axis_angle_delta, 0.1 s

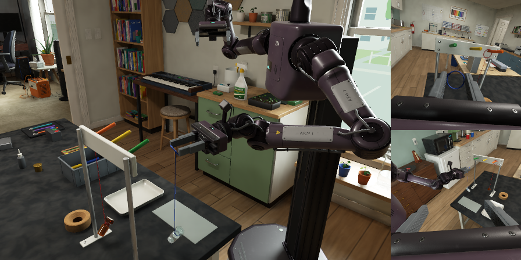R 365 -66 1333, 9 89 -44, 99 -12 -4, 110. L 512 435 1122, 88 47 -7, 47 -88 9, 35. Camera 518 1134 1467, -7 -92 -39, -100 7 0

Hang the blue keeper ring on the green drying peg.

right position: 0.0 0.0 0.0; rotation: 0.54 -0.83 0.16 0.1
left position: 1.3 0.9 1.7; rotation: 0.31 -0.68 0.67 8.4; gripper: 0.1
